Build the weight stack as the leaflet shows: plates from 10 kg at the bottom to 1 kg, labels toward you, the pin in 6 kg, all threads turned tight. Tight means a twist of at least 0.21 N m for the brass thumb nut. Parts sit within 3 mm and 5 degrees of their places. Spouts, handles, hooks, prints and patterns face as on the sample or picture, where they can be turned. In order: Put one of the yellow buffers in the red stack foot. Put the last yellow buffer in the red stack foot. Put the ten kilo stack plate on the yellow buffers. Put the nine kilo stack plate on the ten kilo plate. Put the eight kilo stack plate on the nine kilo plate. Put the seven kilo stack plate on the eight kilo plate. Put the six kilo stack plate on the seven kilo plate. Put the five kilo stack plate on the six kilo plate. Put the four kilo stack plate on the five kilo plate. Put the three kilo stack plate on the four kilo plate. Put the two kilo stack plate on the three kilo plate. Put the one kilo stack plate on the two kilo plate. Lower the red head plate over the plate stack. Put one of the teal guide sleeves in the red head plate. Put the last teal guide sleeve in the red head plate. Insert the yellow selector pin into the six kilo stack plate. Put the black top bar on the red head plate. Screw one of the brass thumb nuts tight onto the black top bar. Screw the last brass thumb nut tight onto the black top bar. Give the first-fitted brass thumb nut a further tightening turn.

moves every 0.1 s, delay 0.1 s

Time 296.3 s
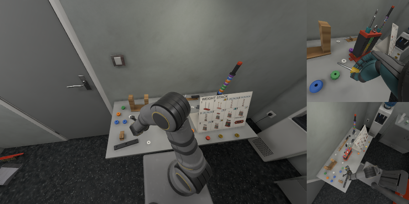C549 R496666347482591536589500545014t512526605i517552605m503554605e512556293

R564507506501513500500
R564507506501513500500
R564507506501513500500
R564507506501513500500
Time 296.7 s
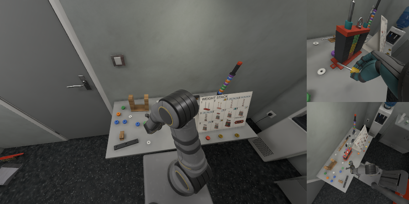C549 R519668349487591540595500530014t512526605i517552605m503554605e517555295

R564506506501513500500
R561507507501512500500
R548506511501510500500
R532505514501507500500
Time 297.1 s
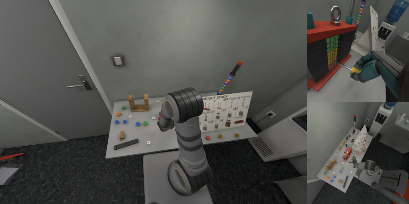C549 R541671351493590543599500515014t512526605i517552605m503554605e522556299

R516504515
R507503513
R502502508
hold
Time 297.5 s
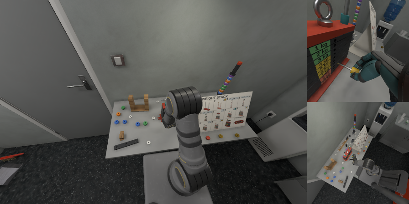C549 R545672356495590543599500512014t512526605i517552605m503554605e523558303

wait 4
R500500501
hold
hold
R500500500
hold
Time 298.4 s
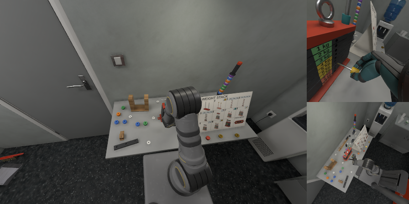C549 R545672356495590543599500512014t512526605i517552605m503554605e522558303

hold
R500500501502501500500
R499500502504501501500
R499500503505501501500
R499500504504501501500
R499500506503500500500
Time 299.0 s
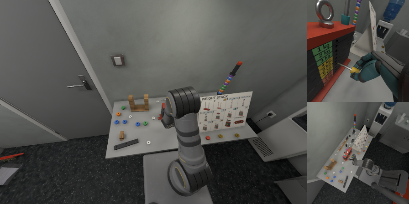C549 R545672357495588547599500511014t512526605i517552605m503554605e522559304

R499500507t502510497i500493498m500496498
R500500509
R500500511
R499500516
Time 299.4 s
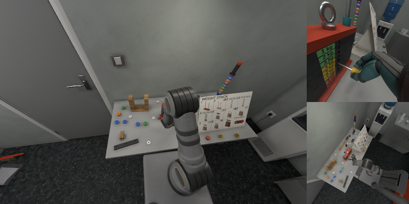C549 R544672359495587549599500511013t512527604i518551605m503554605e521560305

R498500517t501508498m500499500
R498500518t500504499i500498500m500500501
R498500518t499494503i500503502m500501502
R499500512t499497503i500500502m500497502
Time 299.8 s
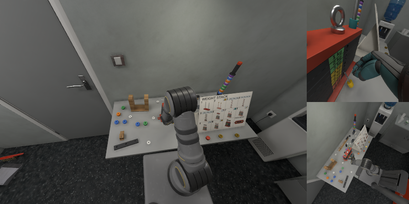C549 R543673365495587549599500511000t514536602i518546604m503551604e521562307

Rt499499502i500498501m500496501
Rt500504500i500495500m500495500
Rt500502500i500497500m500498499
R501501499501500500500t500492500i500508500m500506500
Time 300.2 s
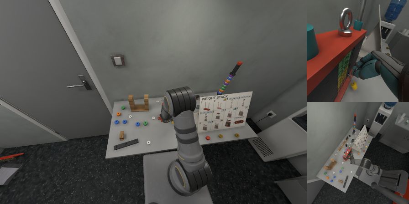C549 R543673367495587549599500511000t513534605i518545605m503547606e521562307

R501502496504501500500t500486500i500515501m500512500
R501505492507501501500t500482500i500517500m500515500
R502507489511502502500t500487500
R502510487514502502500
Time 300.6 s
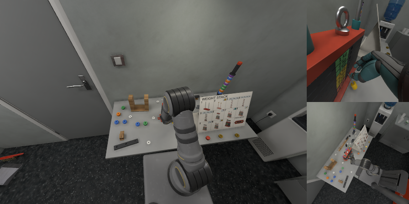C549 R543673366495585553599499510022t513523605i518557606m503557605e520563308

R502510487516502502500
R501511488516502502500
R501512489516502502500
R501513491516502502500
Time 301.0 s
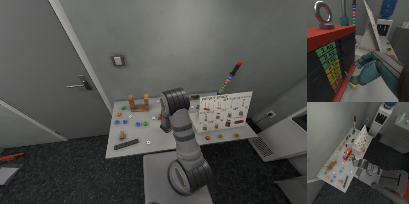C549 R544677362495574567600500508035t513516605i518563606m503563605e518567312

R501513492516502501500
R501513494516502501500
R500514495516502501500
R500514497515502501500
